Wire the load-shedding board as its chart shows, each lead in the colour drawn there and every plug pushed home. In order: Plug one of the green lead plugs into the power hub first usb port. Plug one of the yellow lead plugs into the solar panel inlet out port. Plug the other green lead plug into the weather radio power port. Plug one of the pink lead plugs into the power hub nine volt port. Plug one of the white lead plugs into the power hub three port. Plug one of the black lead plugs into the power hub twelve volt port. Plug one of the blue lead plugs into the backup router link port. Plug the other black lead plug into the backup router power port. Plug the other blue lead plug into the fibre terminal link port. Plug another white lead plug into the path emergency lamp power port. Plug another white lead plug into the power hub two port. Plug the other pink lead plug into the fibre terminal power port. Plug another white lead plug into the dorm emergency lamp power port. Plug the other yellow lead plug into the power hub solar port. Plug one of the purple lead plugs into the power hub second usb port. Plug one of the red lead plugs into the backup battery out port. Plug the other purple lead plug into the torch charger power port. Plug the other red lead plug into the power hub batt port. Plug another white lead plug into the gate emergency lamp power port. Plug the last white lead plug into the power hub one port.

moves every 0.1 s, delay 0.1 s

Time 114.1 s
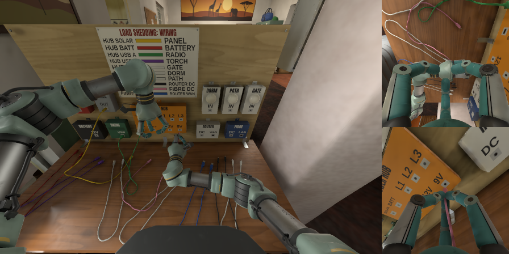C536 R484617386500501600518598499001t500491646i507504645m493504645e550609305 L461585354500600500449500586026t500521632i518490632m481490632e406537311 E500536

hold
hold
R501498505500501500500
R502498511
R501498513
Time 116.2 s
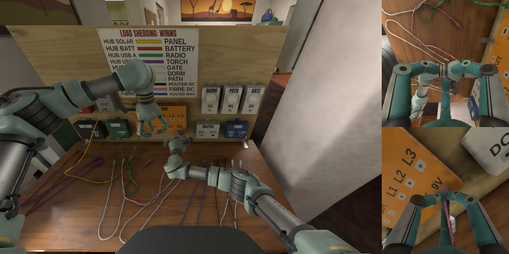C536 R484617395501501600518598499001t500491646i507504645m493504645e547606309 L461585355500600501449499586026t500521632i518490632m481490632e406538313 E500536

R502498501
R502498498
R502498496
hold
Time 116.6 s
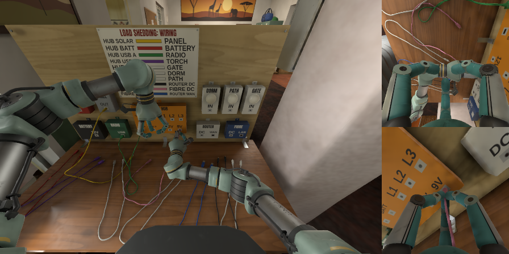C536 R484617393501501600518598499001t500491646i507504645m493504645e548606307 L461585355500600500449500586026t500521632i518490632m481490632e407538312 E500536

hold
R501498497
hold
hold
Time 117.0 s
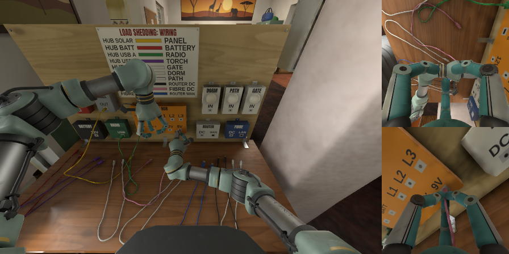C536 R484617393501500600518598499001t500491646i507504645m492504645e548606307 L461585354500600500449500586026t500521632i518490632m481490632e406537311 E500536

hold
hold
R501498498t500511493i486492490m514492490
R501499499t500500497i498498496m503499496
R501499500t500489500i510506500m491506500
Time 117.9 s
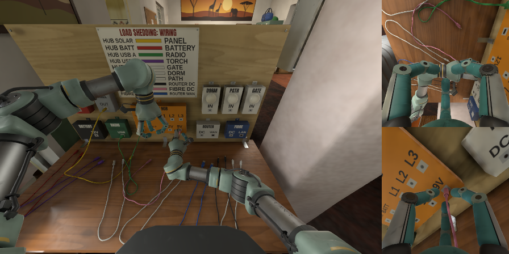C536 R484615390501500600518598499033t500476647i521512647m479512647e549607307 L461585354500600500449500586026t500521632i518490632m481490632e406537311 E500536

R512469460500499500500i500499500
R527466460500496500500i500499500
R543468463500493500500
R556472469501491500500
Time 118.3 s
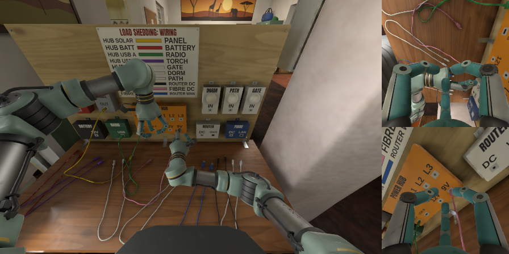C536 R491605378497501600518598499033t500476647i521512647m479512647e562609306 L461585354500600500449500586026t500521632i518490632m481490632e407537311 E500536

R562475472501491500500
R563477474501490501500
R563477474501490500500e583472483
R563477474500490500500e583465478
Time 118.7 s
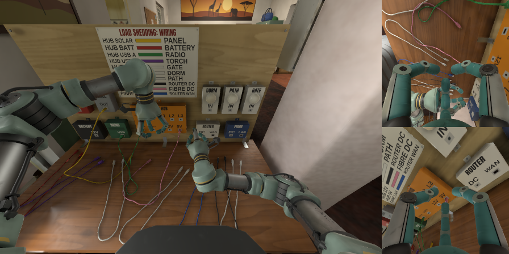C536 R511598369485500599517598502033t500476647i521512647m479512647e589604301 L461585354500600500449500586026t500521632i518490632m481490632e406537311 E500536

R563477475500490500500e581460471
R560478476500490500500e576459464
R555479478501491501500e568459461
R544483481500493500500e552465464
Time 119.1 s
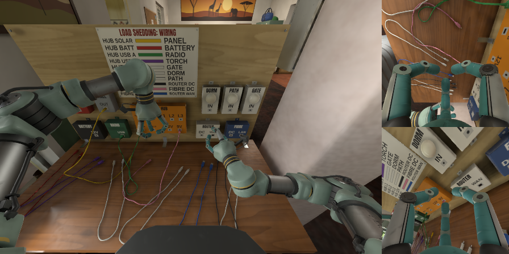C536 R532590361474500597517598504033t500476647i521512647m479512647e616590290 L461585354500600500449500586026t500521632i518490632m481490632e406537311 E500536

R532487486500495500500
R518492491500497500500
hold
hold
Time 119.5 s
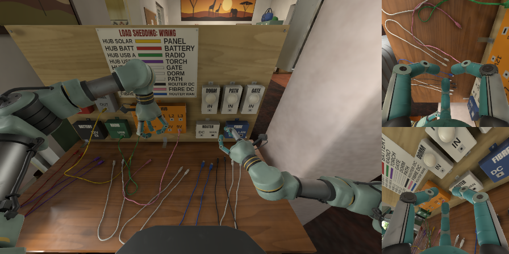C536 R540588357470500595516599505033t500476647i521512647m479512647e625584282 L461585354500600500449499586026t500521632i518490632m481490632e406538312 E500536

hold
hold
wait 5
R499499499 Lt500503503i503498503m498498503
Lt500515511i514492511m487492511
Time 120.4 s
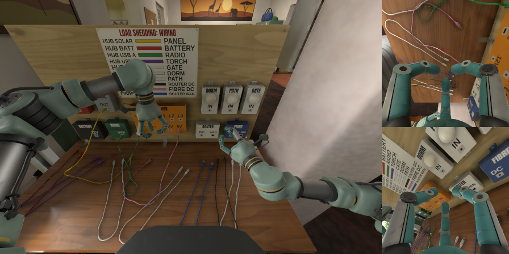C536 R540588357469500595516599505033t500476647i521512647m479512647e626584282 L461585354500600500449499586027t500521633i518489633m481490633e406537312 E500536

Lt500535516i533481516m468481516
R499498499 Lt500552512i545474512m455474512
Lt500544504i540477503m460477503
Lt500528498
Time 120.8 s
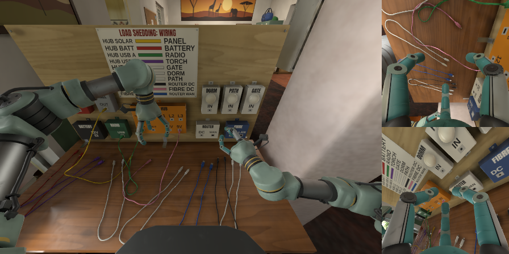C536 R540588357470500595516599505033t500476647i521512647m479512647e625584282 L461585354500600500449499586125t500571649i561465649m439465649e406537312 E500536

hold
hold
hold
Rt500497501i502502501m498501501
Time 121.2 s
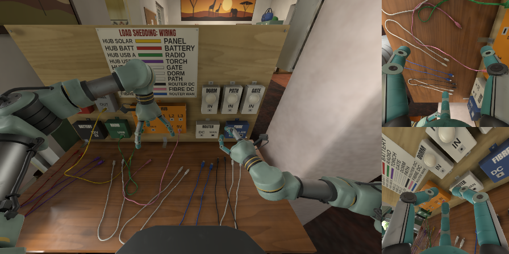C536 R540588357470500595516599505033t500476647i521512647m479512647e625584282 L461585354500600500449499586142t500582647i570459647m429459647e406537312 E500536

Rt500484504i514509504m486508504
Rt500464505i532519505m468519505
Rt500454501i543525500m457525500
Rt500461497i537521496m463522496
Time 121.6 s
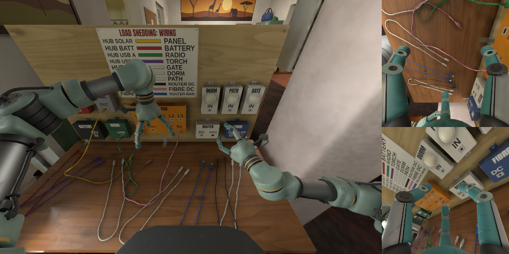C536 R540588357470500595516599505080t500451652i541524652m459524652e625584282 L461585354500600500449499586142t500582647i570459647m429459647e406537312 E500536

Rt500476495
Rt500487496
Rm497502498
hold
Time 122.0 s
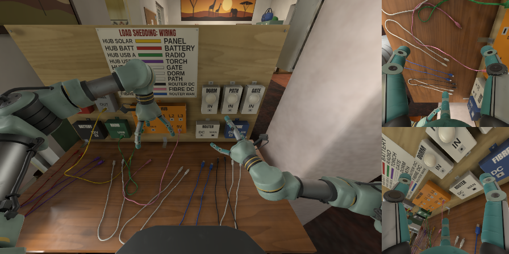C536 R540588357470500595516599505142t500418647i570540647m430541647e625584282 L461585354500600500449499586142t500582647i570459647m429459647e406537312 E500536

Rt500500499
R500499500498501500500t500511500i493496499m507496500 L499499499502501500500t500491500i493504500m507504500
R502499501493503501500t500513500i490494499m510494500 L498499501507504501500t500488500i489506500m511506500
R505499502487506503500t500512500i491495499m510494500 L497500502514507502500t500489500i490506500m510506500
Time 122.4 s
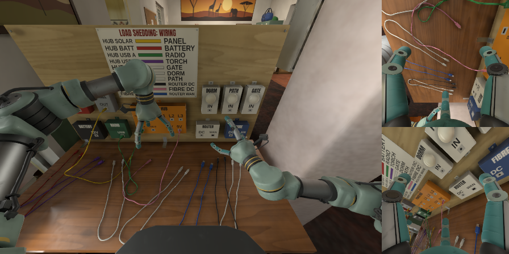C536 R540588358471503596516599502132t500426647i564537647m436537647e625583283 L461585355499600503451497587133t500574647i564463647m436463647e405538311 E500536

R507500503480510504500t500508500i491495500m509495500 L495500504520510504500t500492500i491506500m509505500
R509501504475513505500t500506500i490494500m509494500 L494501505525512505500t500494500i490506500m510506500
R509501504471514505500t500505500i490494500m509494500 L493501506528514506500t500495500i490506500m510506500
R510501504469515505500t500505500i490494500m509495500e486472527 L493501506530515506500t500494500i490505500m510505500
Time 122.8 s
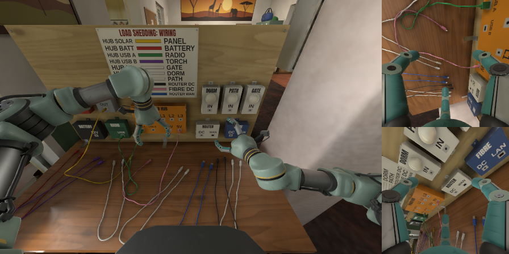C536 R544589360483527595509596475109t500435647i553530647m447530647e622579289 L459585358496595530463471588108t500565647i552470647m448470647e399543309 E500536

R511501503468515505500t500507500i490494500m510495500e486467526 L493501505531516506500t500493500i490505500m510505500
R512501502468515505500t500508500i490494500m510495500e487465523 L493502503532516505500t500492500i490506500m510506500
R512502500468515506500t500508500i490494498m510494500e488465519 L492502502532516506500t500492500i490506500m510506500
R512501499468515506500t500508500i490494494m510494496 L492502500532515506500t500491500i490506500m510506500
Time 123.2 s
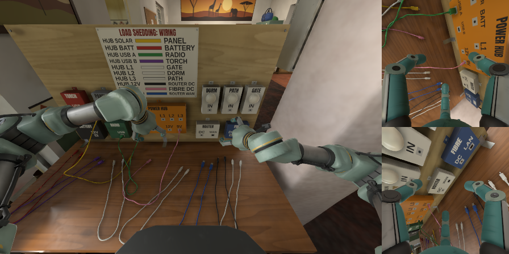C536 R549591361495559581495581441085t500444647i541523646m458525647e618567296 L457586360499578563483438577085t500556647i541476647m459476647e391554305 E500536

R511501497468516506500t500508500i489494490m510494491 L492502499532515506500t500491500i490506500m510506500
R512501496468516506500t500508500i489494488m511494487 L492503497532515506500t500492500i489506500m511506500
R512502493468516506500t500511495i490495491m510494489 L492502495532515506500t500489500i489506500m511506500
R513502491468515506500t500512492i491495496m509494494 L492502493532516506500t500488500i489506500m511506500
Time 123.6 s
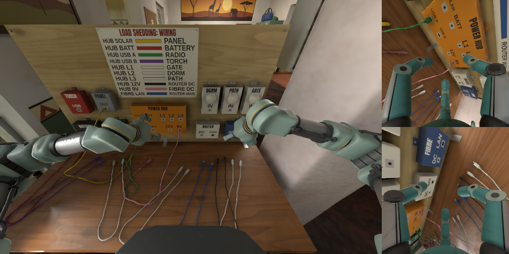C536 R553592359503584554477553418057t500455646i527516634m472516635e615556300 L454587361508550586499413550059t500545647i529483647m471483647e382569295 E500536

R513503489468515506500t500512489i493496499m508495498 L492502491532516506500t500487500i495503500m505503500
R513503489469515506500t500512490m505497499 L492502490531515506500t500486499i495503499m505503499
R512503489471514505500t500510493m504498499 L493502490529514506500t500489499i499501499m501501499
R510502491476512505500t500507497m502499500 L495502492525513505500t500496499i493504498m507504498
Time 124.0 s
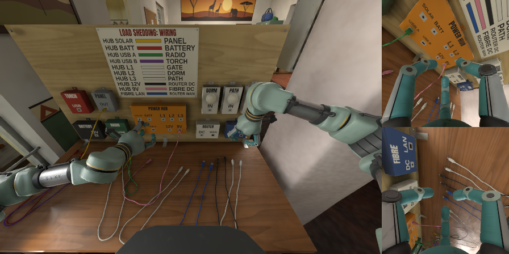C536 R557594356503597523461522411037t500469634i521512633m479512633e613550302 L452587359520522596511403520039t500531647i523487647m477487647e375578284 E500536

R508501493481509504500t500505499 L496501494520510504500t500497500i499501500m502501500
R506500495487506502500t500500501i499499499 L498501495514507503500t500498499i498501499m502501499
R504500497493503501500t500496501i495497497m504498498 Lt500493498i495503498m505503498
Rt500503500i500500499m500501500 Lt500499500i500500501m500501500
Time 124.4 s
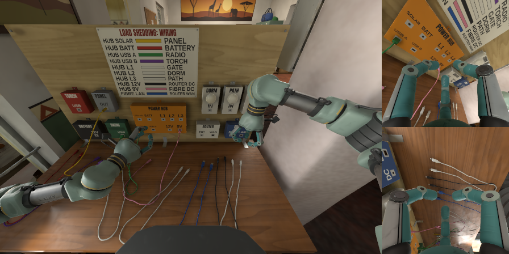C536 R560595353500600501451501413032t500473633i519511632m481511632e610545304 L451587357530501595516401496030t500525646i519489645m481489645e369582273 E500536

R500499498i501501500m499500500 Lt500497499i496503499m505503499
Rm498501501 L500498499t500501502i504498502m496498502
Ri501501501 Lt500500501i503498501
hold
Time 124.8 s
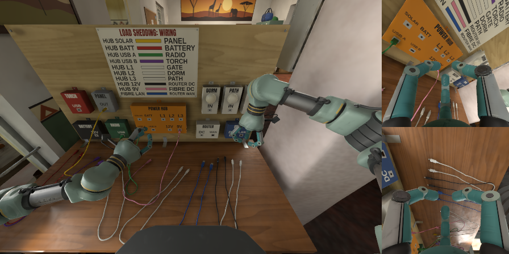C536 R560595353500600500451500413030t500477633i520512632m480511633e610545304 L451587357530500595516401495029t500524647i519489646m481489646e369582272 E500536

hold
R501499499
hold
R502499499
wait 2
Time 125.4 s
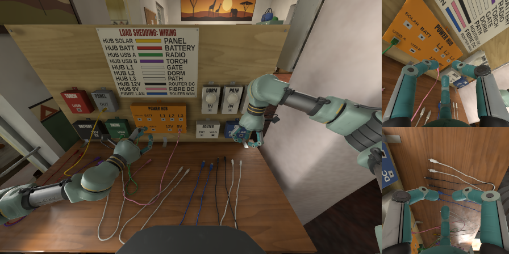C536 R560595353500600500451500413030t500477633i520512632m480511633e610546304 L451587357530500595516401495032t500524647i521488647m479488647e369582272 E500536

hold
R492504499500502500500
R482511500500504500500
R468519500500506500500
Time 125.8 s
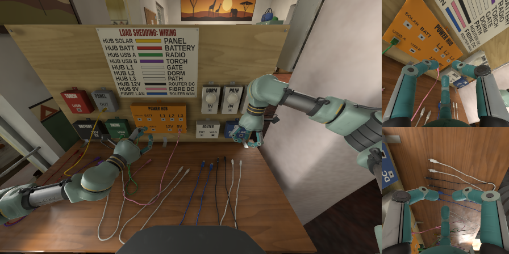C536 R559596353500600500449500414030t500477633i520512632m480511633e610546304 L451587357530500595516401495032t500524647i521488647m479488647e369582272 E500536

R459525501500508500500
R451529502500510500500
R447531503500511500500
R445532502501511500500
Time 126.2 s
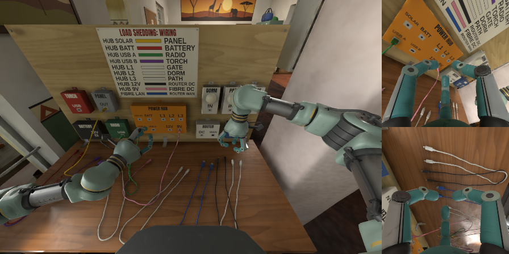C536 R542606354501600499440500420030t500477633i520512632m480511633e599550312 L451587357530500595516401495032t500524647i521488647m479488647e369582272 E500536

R445533502501511501500
R445533502501511501500
R446534502500511501500
R446533502500511500500
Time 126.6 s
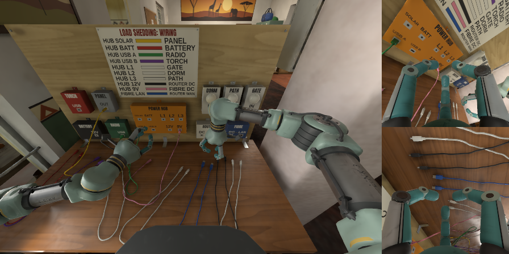C536 R523618355500600500430500429030t500477633i520512632m480511633e583556318 L451587357530500595516401495032t500524647i521488647m479488647e369582272 E500536

R446533502501511500500
R445533502501511500500
R446533502501511501500
R449531502501511501500
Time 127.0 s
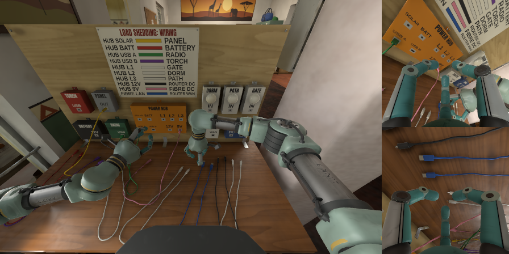C536 R507629356501600500422500437030t500477633i520512632m480511633e570562321 L451587357530500595516401495032t500524647i521488647m479488647e369582272 E500536

R454528502501510501500
R463522501501508500500
R473516501501506500500
R485508500
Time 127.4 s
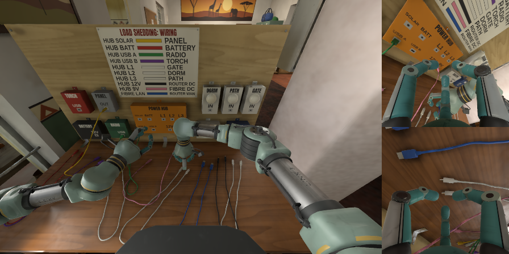C536 R490639357501600500415501447030t500477633i520512632m480511633e551569322 L451587357530500595516401495032t500524647i521488647m479488647e370582272 E500536

R494503499
hold
R501499498500500501500
hold
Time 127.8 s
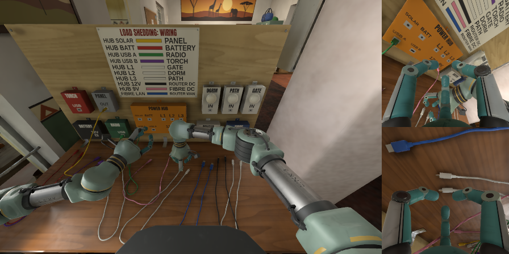C536 R489640357501600500414501448030t500477633i520512632m480511633e549570322 L451587357530500595516401495032t500524647i521488647m479488647e369582272 E500536

hold
R501509498
R502519498500499500500
R502527498
